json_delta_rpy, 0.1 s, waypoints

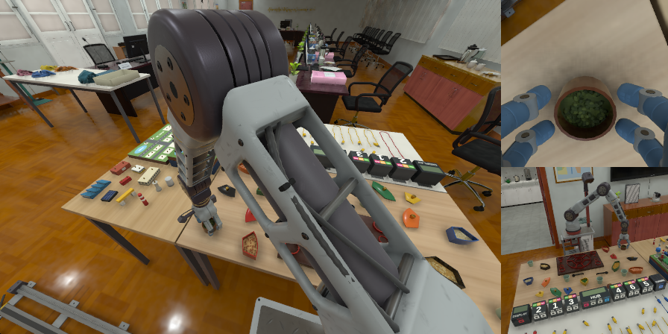R 545 463 35, 0 0 -100, 50 86 0, 59, tips 18 -37 147, 18 37 147, -18 37 147, -18 -37 147. Base. Head 15 42. Camera 258 212 654, 71 19 -67, 26 -97 0

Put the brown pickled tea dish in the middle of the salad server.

{"arm": {"position": {"x": 1.9, "y": 0.5, "z": -2.0}, "grip": 0.32, "thumb": {"thumb_x": 0.0, "thumb_y": 10.5, "thumb_z": 0.0}, "index": {"index_x": 0.0, "index_y": -10.4, "index_z": 0.0}, "middle": {"middle_x": 0.0, "middle_y": -10.4, "middle_z": 0.0}, "ring": {"ring_x": 0.0, "ring_y": 10.4, "ring_z": 0.0}}, "base": {"forward": 0.2, "left": -0.5, "turn_left": 0.0}, "head": {"pan": 0.7, "tilt": -1.0}}
